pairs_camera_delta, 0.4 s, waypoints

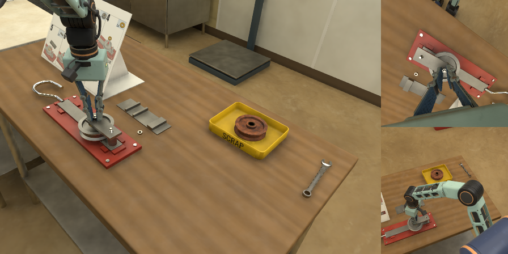R -268 -39 865, -7 77 63, -100 -1 -9, 12. Base. Camera 619, 6 -77 -63

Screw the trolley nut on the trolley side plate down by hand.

position x=-2 y=+3 z=+2 rotation rx=-3.8 ry=+41.3 rz=+33.9 grip=-12 | base forward=+0 left=+0 turn_left=+0.0
